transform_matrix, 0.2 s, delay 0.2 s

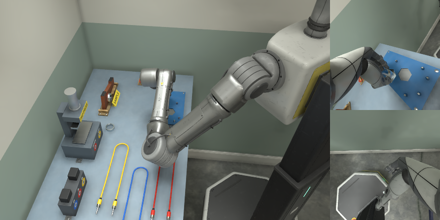R 82 -329 633, -5 72 -69, 26 -66 -70, 104, tips 9 -10 133, 25 112 135, 6 113 135, -11 113 131. L 509 256 896, 6 3 -100, -41 91 0, 24, tips 15 -29 134, 25 -69 136, 7 -70 136, -11 -64 131. Base. Camera -371 835 1904, 58 -38 -72, -55 -83 0
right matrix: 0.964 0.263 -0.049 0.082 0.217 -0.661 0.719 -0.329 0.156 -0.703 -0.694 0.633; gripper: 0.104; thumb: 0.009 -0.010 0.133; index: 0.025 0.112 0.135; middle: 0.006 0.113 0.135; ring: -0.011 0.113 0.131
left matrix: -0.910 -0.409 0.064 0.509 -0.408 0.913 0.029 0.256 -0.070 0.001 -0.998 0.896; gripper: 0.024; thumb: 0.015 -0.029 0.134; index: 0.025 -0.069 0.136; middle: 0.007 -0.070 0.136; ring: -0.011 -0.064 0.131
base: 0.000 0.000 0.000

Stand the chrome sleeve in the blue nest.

right matrix: 0.963 0.264 -0.049 0.082 0.217 -0.661 0.718 -0.329 0.157 -0.702 -0.694 0.633; middle: 0.007 0.113 0.135
left matrix: -0.910 -0.410 0.064 0.508 -0.409 0.912 0.029 0.256 -0.070 0.000 -0.998 0.892; gripper: 0.010; thumb: 0.016 -0.045 0.130; index: 0.024 -0.059 0.132; middle: 0.007 -0.064 0.133; ring: -0.011 -0.065 0.131
